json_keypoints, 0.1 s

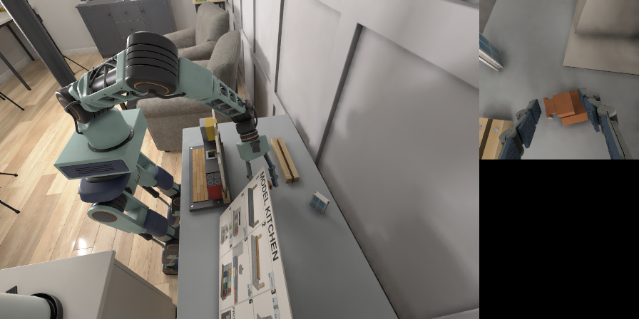R 542 -157 50, 21 -53 -82, -93 -36 -1, 64. Base. Camera 429 -610 698, 4 68 -73, 99 -12 -5
{"arm": {"points": [516.6, -93.3, 148.2, 581.4, -141.8, 50.1, 503.2, -172.4, 49.6]}, "base": [0.0, 0.0, 0.000]}

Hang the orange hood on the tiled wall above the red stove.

{"arm": {"points": [516.6, -93.4, 149.2, 562.8, -149.1, 51.0, 521.8, -165.1, 50.7]}}
